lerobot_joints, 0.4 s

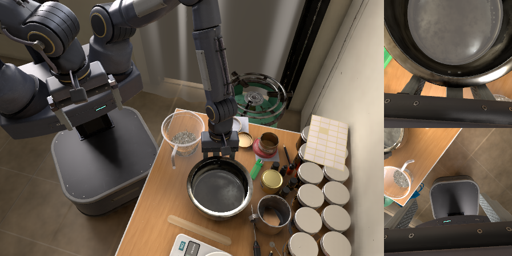R joints -42 31 1 91 -16 72 50, 386 38 898, 0 0 -100, 0 -100 0, 110. L joints 22 49 -1 96 -24 21 -31, 503 324 597, 18 -10 -98, -47 -88 0, 70. Torso joints 354. Camera 858 51 1387, -53 27 -80, 49 87 -3
{"right_j1.pos": -41.8, "right_j2.pos": 31.5, "right_j3.pos": 1.2, "right_j4.pos": 90.7, "right_j5.pos": -16.0, "right_j6.pos": 72.5, "right_j7.pos": 49.7, "right_grip.pos": 100, "left_j1.pos": 21.7, "left_j2.pos": 49.1, "left_j3.pos": -1.0, "left_j4.pos": 96.0, "left_j5.pos": -23.5, "left_j6.pos": 21.4, "left_j7.pos": -31.3, "left_grip.pos": 63, "t1.pos": 354.1}

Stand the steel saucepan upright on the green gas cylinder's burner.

{"right_j1.pos": -41.8, "right_j2.pos": 31.5, "right_j3.pos": 1.2, "right_j4.pos": 90.7, "right_j5.pos": -16.0, "right_j6.pos": 72.5, "right_j7.pos": 49.7, "right_grip.pos": 100, "left_j1.pos": 21.5, "left_j2.pos": 50.4, "left_j3.pos": -1.3, "left_j4.pos": 95.4, "left_j5.pos": -23.7, "left_j6.pos": 20.5, "left_j7.pos": -31.0, "left_grip.pos": 63, "t1.pos": 354.2}
